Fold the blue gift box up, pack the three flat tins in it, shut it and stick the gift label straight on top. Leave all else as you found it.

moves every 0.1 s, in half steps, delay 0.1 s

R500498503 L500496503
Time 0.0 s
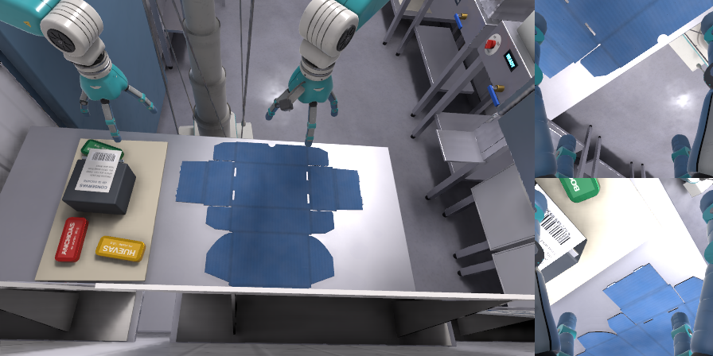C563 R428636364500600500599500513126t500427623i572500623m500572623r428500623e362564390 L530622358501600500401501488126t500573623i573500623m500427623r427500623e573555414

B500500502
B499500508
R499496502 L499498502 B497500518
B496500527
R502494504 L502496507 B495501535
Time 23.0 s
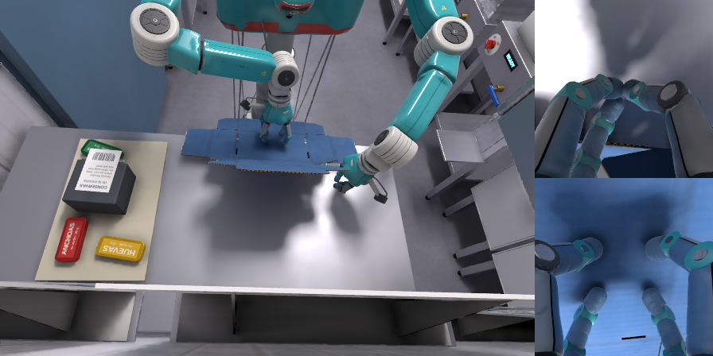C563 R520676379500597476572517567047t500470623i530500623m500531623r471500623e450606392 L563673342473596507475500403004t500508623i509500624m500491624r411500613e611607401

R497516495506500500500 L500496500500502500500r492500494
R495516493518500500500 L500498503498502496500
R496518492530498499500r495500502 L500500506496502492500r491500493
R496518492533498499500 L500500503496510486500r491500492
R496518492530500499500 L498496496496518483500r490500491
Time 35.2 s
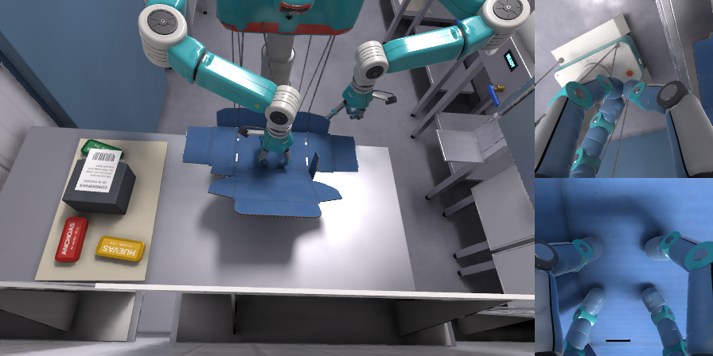C563 R520677364501600500572500570048t500470623i530500623m500530623r470500623e454606391 L580671396512599505533500406004t500508623i509500624m500491624r402500607e639596410

Ri508500502 L455490433497528503500r500500499
L445492451499530504500r502500501
L442496469499534504500r499500499
L445498482497534503500r495500496
L452502498497534503500r495500496
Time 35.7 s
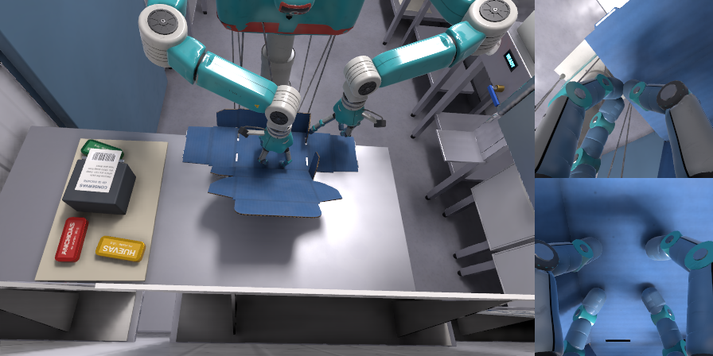C563 R520677364501600500572499570048t500470623i530500623m500530623r470500623e454606391 L567669382510599501504500400004t500508623i509500624m500491624r406500610e626596403

L460506510500532503500r495500496
L473508516502524501500r495500496
L487504512500512500500
L509492502500490500500r496500497
L535480493498470499500r501500500
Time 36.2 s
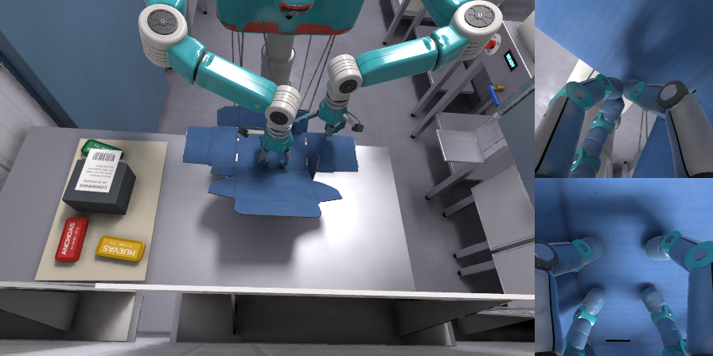C563 R520677364501600500572499570048t500470623i530500623m500530623r470500623e454606391 L559671383509600499484500401004t500508623i509500624m500491624r399500604e622597402

L554476501500460497500r502500502
L563482519501458496500r501500500
Ri509500502 L560492535500460497500r498500498
R497504503 L555500549499462502500
R494496500 L548518570494450513500
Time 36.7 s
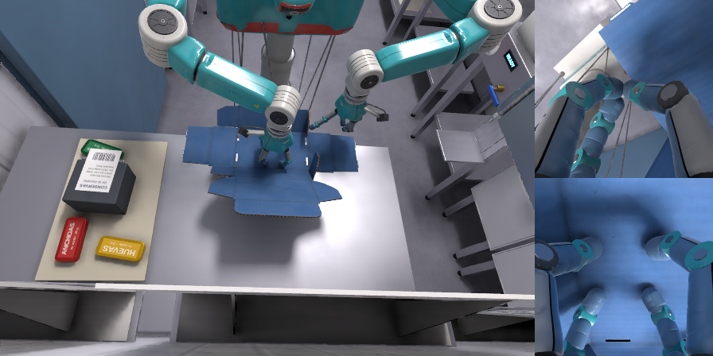C563 R520677364501600500572499570048t500470623i531500623m500530623r470500623e454606391 L575668389510600502524499403004t500508623i509500624m500491624r401500606e637594408

R486486501 L539536583488440527500r499500499
R455486501i506500501 L524552583485440530500
R428492502i497500499m500499499 L506560573487446528500e555554562
R441506502i493500498 L482570555485456524500e525572545
R473514504 L470576538484464518500e503584531
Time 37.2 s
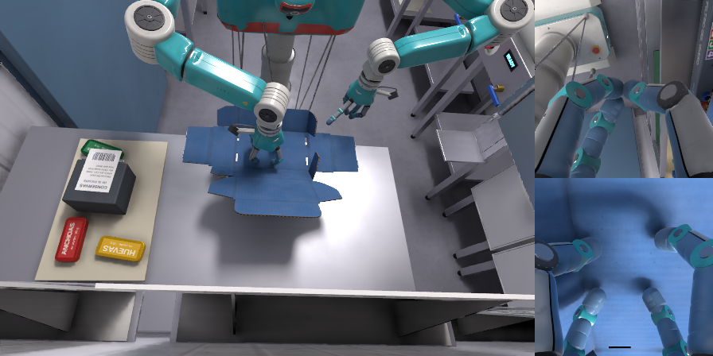C563 R509676364500600500572500570048t500470623i537500624m500531624r470500623e444605392 L580680407489599490565500424004t500508623i509500624m500491624r400500605e654607425

R496514502i495500499 L470574519490472512500
R502510501 L474564499492476506500
Ri496500500 L476540472497484500500
Rt500503499i495500499m500496499r504500499 L483516455503494497500
Rt500507498i489500497m500490497r510500497 L495490459
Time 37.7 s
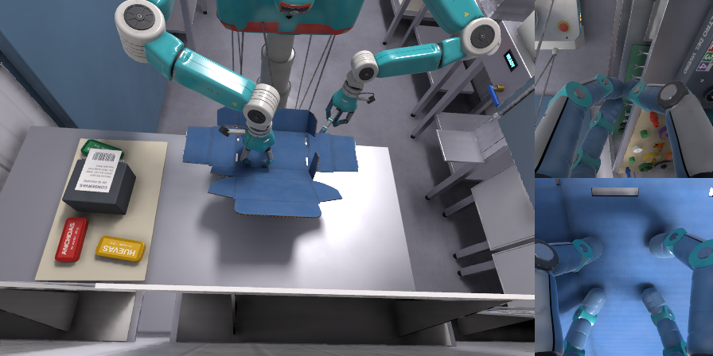C563 R508677364500600500572500570047t500470623i533500623m500530623r470500623e443605393 L572696407485597480580500440004t500508623i509500624m500491624r400500605e648622425

Rt500511497i483500495m500484495r516500495 L505474475504502498500
L506478490
R502506504t500495502i505500503m500508503r492500503
Rt500490503i510500504
Rt500488504 L500496500
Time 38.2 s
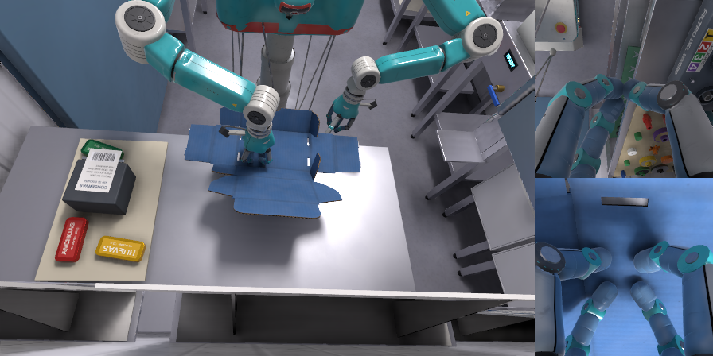C563 R508678364500600500572500570030t500477620i522500621m500521621r479500621e443605393 L573693402486598483579501439004t500508623i509500624m500491624r401500606e648619424

Rt500489503i508500502m500509502r491500502
Rt500491503i507500502m500508502r493500502
Rt500491503i507500502m500508502r493500502 L500498497r500500499e498494496
Ri507500502m500507502
Rt500492502m500506501r494500501 L500496497r501500500
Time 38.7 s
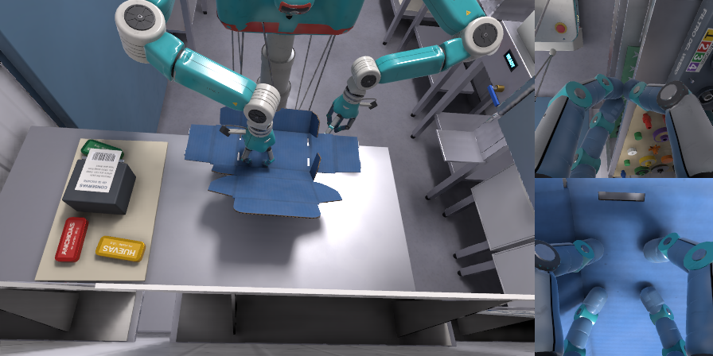C563 R508677364500600499572500570047t500470623i530500623m500530623r470500623e443605393 L573693402486598483579500439004t500508623i509500624m500491624r403500607e648618423

Lr503500502
Ri505500501m500505501 Lr501500500
Rt500493501 L500498500r497500498
Rm500503501r498500501 L505484497501506498500r495500496
L513458490503514497500
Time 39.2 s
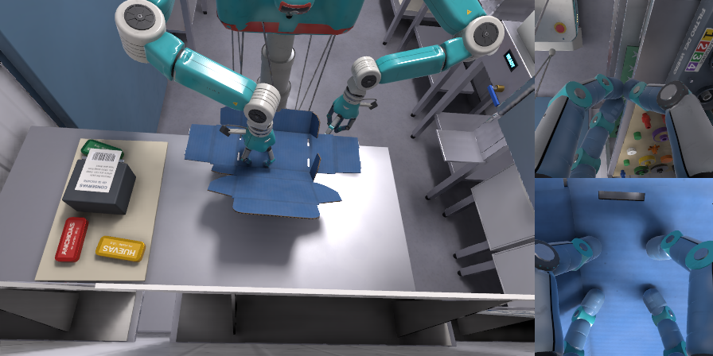C563 R508677364500600499572500570051t500468624i531500623m500532623r468500623e443605393 L573692401487598484578500438004t500508623i509500624m500491624r404500608e648617423

Rt500495501 L514438480505522494500r494500495
Rt500497501m500502501r499500500 L508434475506532492500
L497436469508538491500
Rt500499500i503500501m500501501r501500500 L490440465509538489500r494500494
Rt500501500 L483448467508538488500e463452460
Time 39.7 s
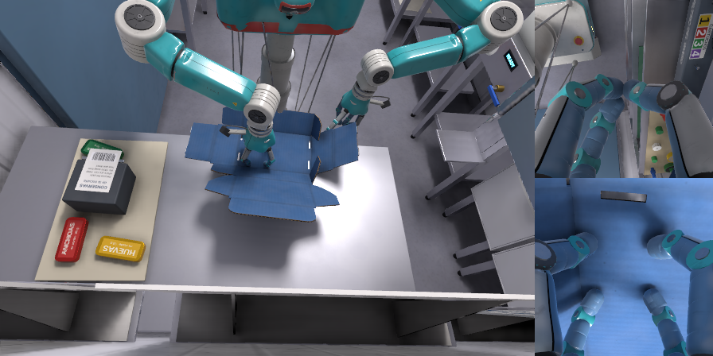C563 R508677364501600499572500570054t500465624i532500623m500532623r467500623e443605393 L576678396491599493560500420004t500508623i509500624m500491624r404500609e646603416

Ri502500501r502500500 L475458474508538488500r496500496
Rt500502500 L468468478506532490500
Rm500499500r503500500 L463478485504522493500r497500497
Rt500503500i501500501 L462488492501514496500
Rt500504499 L462498499r495500496
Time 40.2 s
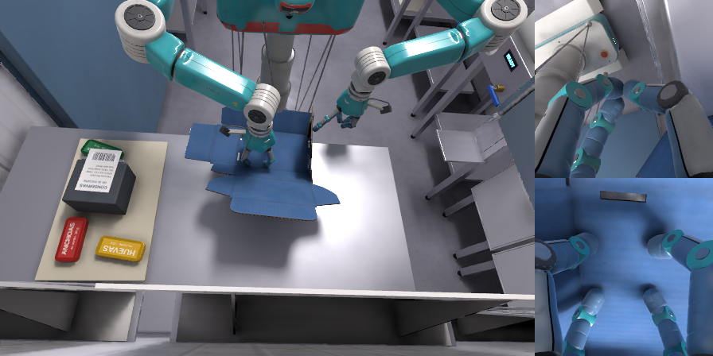C563 R508677364500600500572500570053t500466624i532500623m500532623r469500623e443605393 L569670390500600500537500407004t500508623i509500624m500491624r406500610e636597408

Rr502500499 L465504501500502500500r492500493
Rt500504499i500500501m500498500 L469506503
Rt500501500 L490502502r489500490
L523494501r492500492
Ri499500501r499500500 L546498505500494503500r496500496
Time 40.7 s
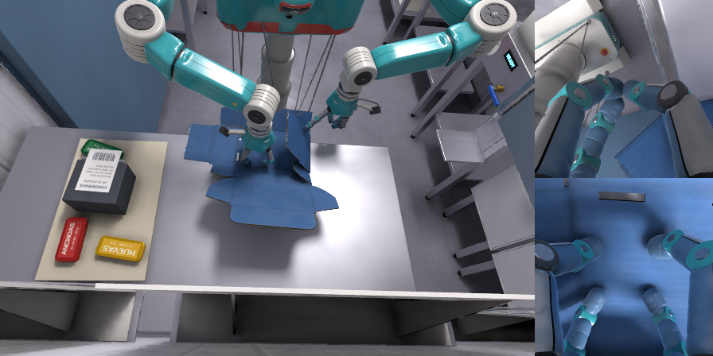C563 R508677364500600500572500570049t500470623i532500623m500532623r471500623e443605393 L566670390500600500536500407004t500508623i509500624m500491624r401500606e634598407

Rm500497500 L548510515498482506500
L536522520495474509500r498500498
L523528519495470512500
R502494504m500497500 L515526529494474510500r497500497
R505462504i499500501m500497500e500474494 L511516546495482506500r499500499
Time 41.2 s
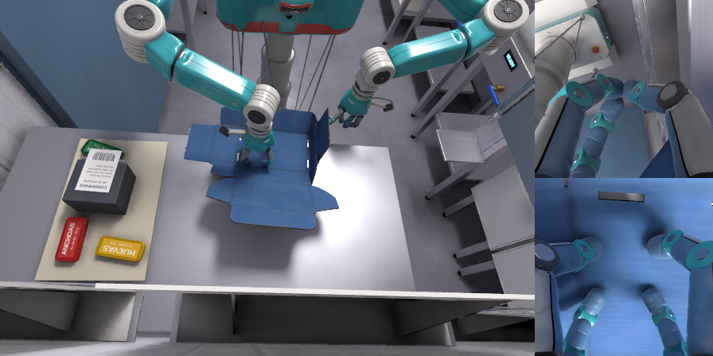C563 R508677364500600500572500570048t500470623i531500623m500531623r470500623e443605393 L574675394492600495554500416004t500508623i509500624m500491624r401500606e646601416

R507430501i499500500m500499500 L506506558496486505500
R504414501i499500499m500501500 L504498564497490503500e517506517
R489422504500498500500 L497472547501490498500e504488501
R465442507502492501500 L491430513504486495500e493460486
R433460514502486504500 L483396486506484492500
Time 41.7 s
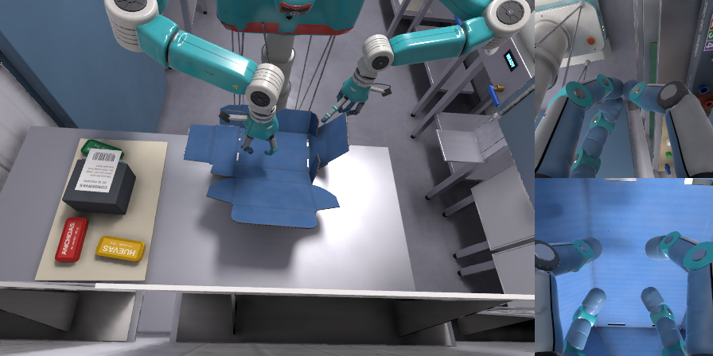C563 R505659365500600500570500572047t500470623i530500623m500530623r470500623e439594392 L575670406491599492565500424004t500508623i509500624m500491624r400500605e649599418

R401468521503480505500 L477380475506488492500
R374474525506474505500 L468382470506494492500
R358484529506472505500 L460392464505498494500
R383490524505476504500 L463420469505500497500
R444494513503488503500 L480462486
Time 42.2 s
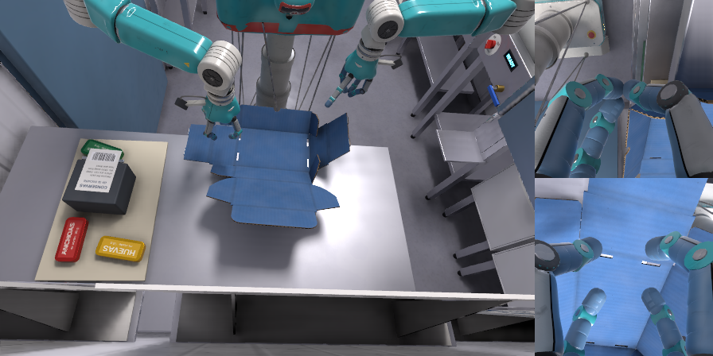C563 R476654370495600503554500584047t500470623i530500623m500530623r470500623e414588403 L567643398497600497570500428004t500508623i509500624m500491624r400500605e639583410

hold
R504498501 L504498501
L502498501
hold
hold
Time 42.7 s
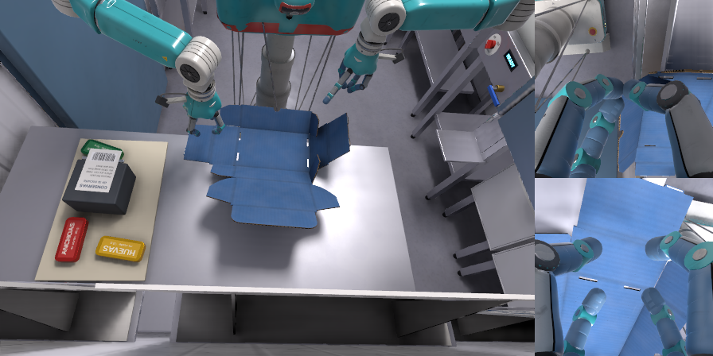C563 R472654371494600504552500586047t500470623i530500623m500530623r470500623e413588404 L566641397497600498569500428004t500508623i509500624m500491624r400500605e639583410

R500498503 L502500504
R499498502
hold
hold
hold
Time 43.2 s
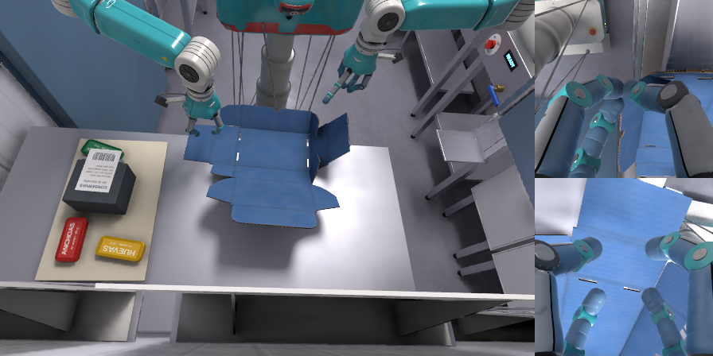C563 R472654371494600504552500586047t500470623i530500623m500530623r470500623e413588404 L566641397497600498569500428004t500508623i509500624m500491624r400500605e639583410

Lt500511499i508500500m500492500r505500505
Lt500512499r514500512
Lt500513500i508500500m500492500r514500512
Lt500518501i508500499m500492499r516500511
Lt500520501i508500499m500492499r514500509
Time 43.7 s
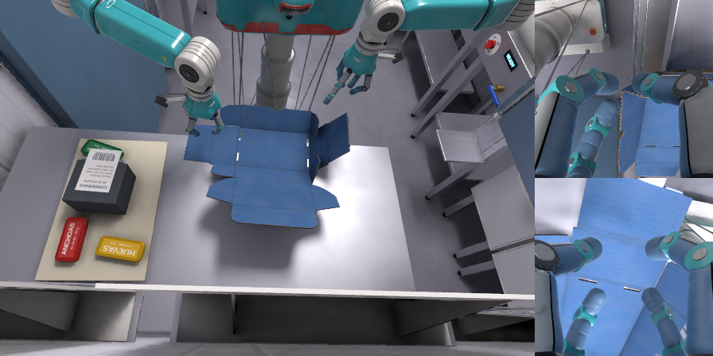C563 R472654371494600504552500586047t500470623i530500623m500530623r470500623e413588404 L566641397497600498569500428027t500523623i517500623m500483623r414500617e639583410

Lt500520501i509500500m500491500r512500507
Lt500512500i511500501m500489501r512500505
Li512500501m500488501r507500503
Li512500501m500488501r505500502
Li512500500m500488500r506500501
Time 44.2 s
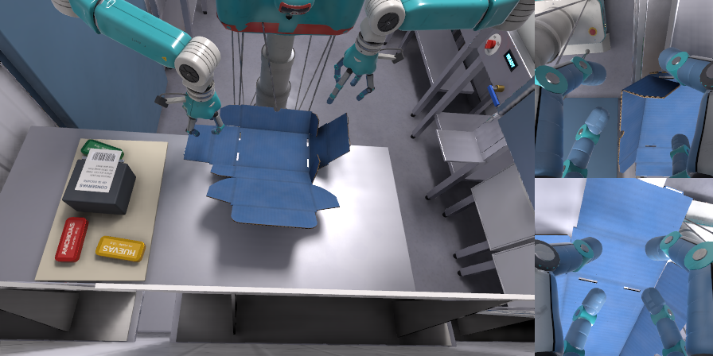C563 R472654371494600504552500586047t500470623i530500623m500530623r470500623e413588404 L566641397497600498569500428059t500542623i530500623m500470623r428500624e639583410

Li511500500m500489500
Lr505500501
Rt500509500i511500500m500511500r489500501 Lr506500501
Rt500513502i518500502m500518502r482500502 Lr507500501
Rt500518498i518500501m500518501r482500501
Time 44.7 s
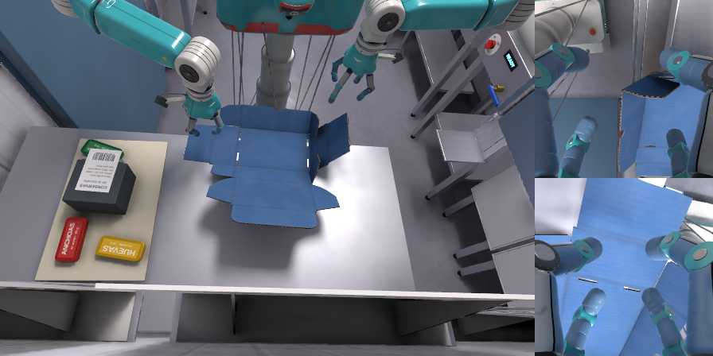C563 R472654371494600504552500586048t500474623i534500623m500535624r465500623e413588404 L566641397497600498569500428071t500543623i542500624m500458624r436500626e639583410

Rt500520495i518500500m500518500r482500500 Lr506500500
Rt500522491i518500498m500518498r482500498 Lr505500500
Rt500519491i518500497m500518497r482500497 Lr505500500
Ri518500496m500518496r482500496 Lr505500499
Ri518500494m500518494r482500494 Lr505500499
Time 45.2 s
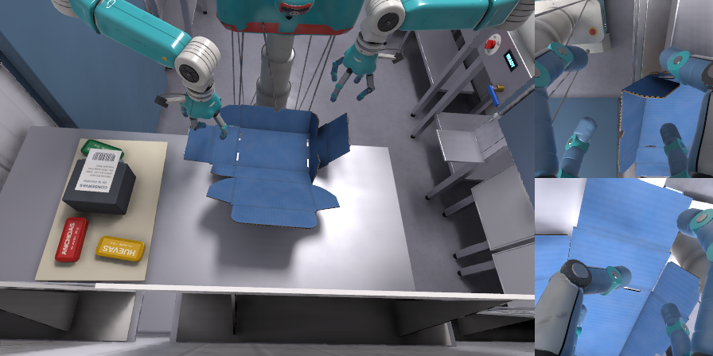C563 R472654371494600504552500586046t500505614i564500622m500564623r436500622e413588404 L566641397497600498569500428071t500542623i542500623m500458623r446500626e639583410

Ri518500493m500518493r482500493 Lr505500499
Ri516500493m500517492r484500493 Lr506500499
Ri512500495m500513494r488500495 Lr506500499
Ri509500496m500509495r492500496 Lr506500499
Ri507500497m500507497r493500497 Lr504500499
